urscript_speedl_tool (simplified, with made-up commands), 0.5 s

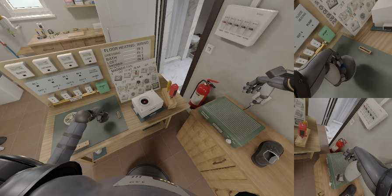R 455 329 284, 0 100 0, 27 0 96, 61, tips 16 9 124, 21 85 125, 4 85 125, -13 85 122, -27 87 109. L -325 643 353, 0 100 0, 11 0 -99, 4, tips 18 -32 106, 18 -60 108, 7 -43 68, -10 -41 60, -21 -41 54. Base. Head 8 50. Camera 717, 0 77 64, 100 0 0

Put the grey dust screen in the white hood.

right: speedl(in_tool([0.000, 0.000, 0.000, 0.00, 0.00, 0.00]), a=5)
right: rq_move(94)
right: set_thumb([0.000, 0.000, 0.000])
right: set_index([0.000, 0.000, 0.000])
right: set_middle([0.000, 0.000, 0.000])
right: set_ring([0.000, 0.000, 0.000])
right: set_little([0.000, 0.000, 0.000])
left: speedl(in_tool([0.218, -0.069, -0.054, 0.00, 0.00, 0.24]), a=5)
left: rq_move(250)
left: set_thumb([0.000, 0.000, 0.000])
left: set_index([0.000, 0.000, 0.000])
left: set_middle([0.000, 0.000, 0.000])
left: set_ring([0.000, 0.000, 0.000])
left: set_little([0.000, 0.000, 0.000])
set_base([0.000, 0.000, 0.000])
set_head([0.00, 0.00])
